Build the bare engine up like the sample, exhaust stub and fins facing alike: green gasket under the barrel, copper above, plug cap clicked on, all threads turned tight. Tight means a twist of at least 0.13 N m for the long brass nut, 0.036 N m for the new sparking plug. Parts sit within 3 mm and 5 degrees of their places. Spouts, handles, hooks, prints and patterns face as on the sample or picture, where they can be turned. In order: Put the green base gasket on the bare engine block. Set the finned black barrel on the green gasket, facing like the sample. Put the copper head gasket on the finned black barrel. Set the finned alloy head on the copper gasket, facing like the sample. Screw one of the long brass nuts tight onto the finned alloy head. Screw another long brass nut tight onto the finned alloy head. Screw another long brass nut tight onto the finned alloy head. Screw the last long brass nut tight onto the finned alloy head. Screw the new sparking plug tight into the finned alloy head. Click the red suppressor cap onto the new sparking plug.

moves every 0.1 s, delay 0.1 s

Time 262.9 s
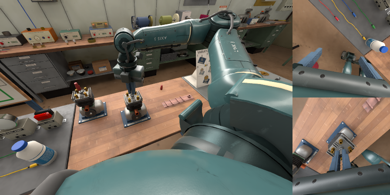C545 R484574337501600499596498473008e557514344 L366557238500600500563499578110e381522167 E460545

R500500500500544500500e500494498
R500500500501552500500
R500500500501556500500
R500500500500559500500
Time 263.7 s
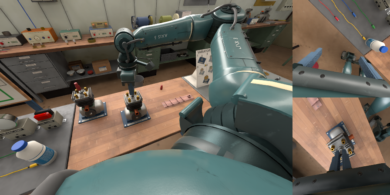C545 R484574337501600499491499400008e557510343 L366557238500600500563499578110e381522167 E460545

R500500500501560500500e500493498
R500500500500557500500
R500500501500550500500
R500500500500541500500
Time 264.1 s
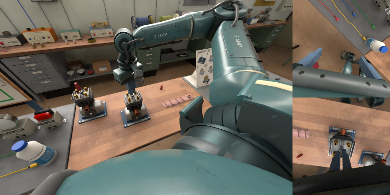C545 R484575337501600499421500439008e557508342 L366557238500600500563499578110e381522167 E460545

R500500500500524499500
R500500500500509500500
hold
hold
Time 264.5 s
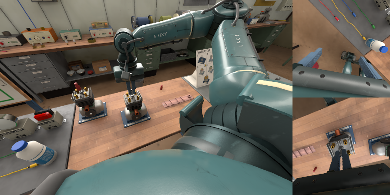C545 R484575337501600499404501473008e557507342 L366557238500600500563499578110e381522167 E460545

R500500500500511499500e498494498
R500500500501524500500
R500500500501539500500
R500500500500549500500
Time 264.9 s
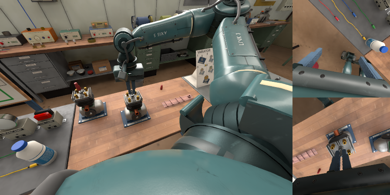C545 R484574337501600499401501488008e557506341 L366557238500600500563499578110e381522167 E460545

R500500500500554499500
R500500501500555499500e498491497
R500500500500555500500
R500500500501553500500
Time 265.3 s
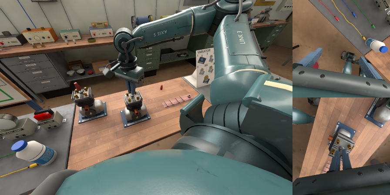C545 R484574337501600499418502558008e556503340 L366557238500600500563499578110e381522167 E460545

R500500500501544499500
R500500500500533499500
R500500500500519500500e499495498
hold
